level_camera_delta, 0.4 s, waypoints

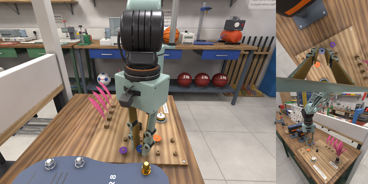R 10 367 340, 0 100 0, -79 0 61, 30. Camera 411, 0 46 89, 100 0 0

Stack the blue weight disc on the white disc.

R530472559500500500491
